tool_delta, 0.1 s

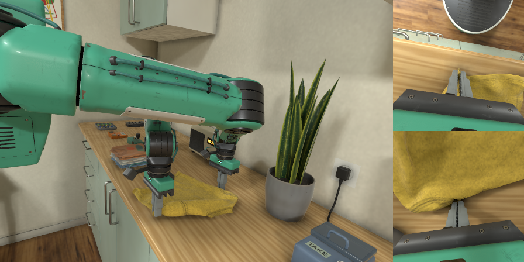R 129 418 811, 0 100 0, -66 -1 76, 2. L -85 411 614, 0 100 0, -55 0 84, 5. Camera 436, 2 25 97, 100 -8 0

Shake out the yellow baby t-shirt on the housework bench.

R495499491500500500498 L502496490500500500501
